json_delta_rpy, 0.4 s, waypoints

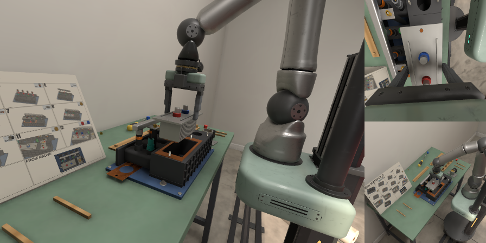R 336 158 196, 0 1 -100, -100 0 0, 84. Base. Camera 135 655 311, 35 -90 -26, -91 -39 12

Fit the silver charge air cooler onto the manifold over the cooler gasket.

{"arm": {"position": {"x": -11.7, "y": -8.9, "z": -17.1}, "rotation": {"roll": -0.1, "pitch": 0.1, "yaw": 0.1}, "grip": 0.67}}
